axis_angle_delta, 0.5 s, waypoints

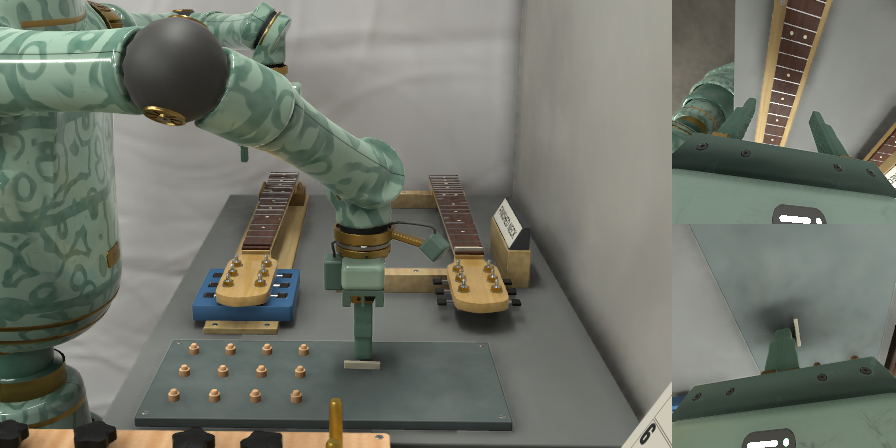R 504 -204 19, 0 0 -100, -1 -100 0, 0. L 343 314 141, 0 0 -100, 100 0 0, 75. Base. Camera 502 -1183 469, -3 96 -29, 100 3 -1

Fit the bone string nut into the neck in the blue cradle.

right position: 0.0 -1.4 1.0; rotation: 0.69 -0.72 -0.11 0.1; gripper: 2.3
base: 0.0 0.0 0.0
